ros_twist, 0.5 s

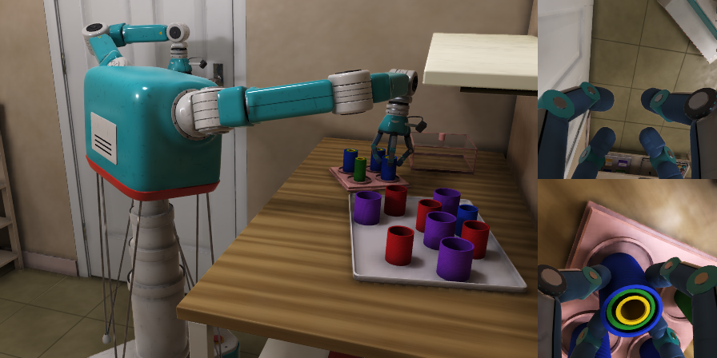R 524 -417 67, -18 -6 -98, -68 73 7, 37, tips 0 -25 123, 26 0 122, 0 25 122, -25 0 123. L 302 385 161, -1 0 -100, 0 -100 0, 31, tips 0 23 123, 22 0 123, 0 -22 123, -22 0 123. Base. Camera -526 -1283 474, 56 76 -33, 81 -59 1

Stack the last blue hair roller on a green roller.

right_twist: {linear: {x: -0.010, y: -0.029, z: 0.067}, angular: {x: 0.00, y: 0.00, z: 0.00}}
right_gripper: {position: 0.049}
right_thumb: {thumb_x: 0.000, thumb_y: -0.013, thumb_z: 0.000}
right_index: {index_x: 0.009, index_y: 0.000, index_z: 0.001}
right_middle: {middle_x: 0.000, middle_y: 0.012, middle_z: 0.000}
right_ring: {ring_x: -0.012, ring_y: 0.000, ring_z: 0.000}
left_twist: {linear: {x: 0.000, y: 0.000, z: 0.000}, angular: {x: 0.00, y: 0.00, z: 0.00}}
left_gripper: {position: 0.032}
left_thumb: {thumb_x: 0.000, thumb_y: 0.000, thumb_z: 0.000}
left_index: {index_x: 0.000, index_y: 0.000, index_z: 0.000}
left_middle: {middle_x: 0.000, middle_y: 0.000, middle_z: 0.000}
left_ring: {ring_x: 0.000, ring_y: 0.000, ring_z: 0.000}
cmd_vel: {linear: {x: 0.000, y: 0.000}, angular: {z: 0.000}}
